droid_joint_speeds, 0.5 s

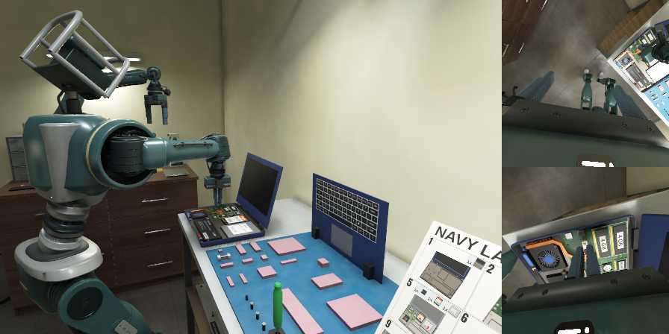R joints 87 5 -107 55 -82 74 -11, 565 -32 50, 0 1 -100, 86 -51 0, 6. L joints 142 37 -124 80 -52 99 -146, 472 250 406, 0 0 -100, 0 -100 0, 110. Torso joints 406. Base. Camera -335 -930 490, 77 60 -21, 62 -79 -1

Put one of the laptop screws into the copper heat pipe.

[-0.02, -0.01, 0.00, -0.02, 0.00, -0.01, -0.01, 0.96, 0.00, 0.00, 0.00, 0.00, 0.00, 0.00, 0.00, 0.00, 0.000, 0.000, 0.000, 0.000]
